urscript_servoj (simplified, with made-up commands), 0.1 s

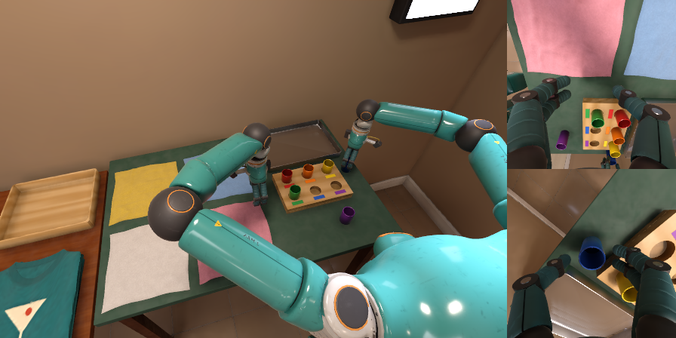R joints 99 48 -77 77 93 -86 -86, 574 -147 913, 0 0 -100, -72 69 0, 61, tips 0 -40 145, 12 38 147, -12 39 146. L joints 124 80 -103 110 -72 78 49, 459 269 998, 1 2 -100, 100 0 1, 61, tips 0 40 146, 12 -38 147, -12 -39 147. Torso joints 448. Base. Camera -32 399 1685, 64 -16 -75, -26 -97 -1
right: servoj([1.7358, 0.8397, -1.3375, 1.3403, 1.6181, -1.4983, -1.5070])
right: rq_move(131)
right: set_thumb([0.000, -0.040, 0.145])
right: set_index([0.012, 0.038, 0.147])
right: set_middle([-0.012, 0.039, 0.146])
left: servoj([2.1671, 1.4021, -1.8026, 1.9136, -1.2489, 1.3596, 0.8616])
left: rq_move(131)
left: set_thumb([0.000, 0.040, 0.146])
left: set_index([0.012, -0.038, 0.147])
left: set_middle([-0.012, -0.039, 0.147])
set_torso([0.448])
set_base([0.000, 0.000, 0.0000])

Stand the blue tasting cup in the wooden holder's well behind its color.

right: servoj([1.7174, 0.8331, -1.3401, 1.3386, 1.6042, -1.4824, -1.5066])
right: set_index([0.012, 0.039, 0.147])
left: rq_move(129)
left: set_thumb([0.000, 0.040, 0.145])
left: set_index([0.012, -0.039, 0.147])
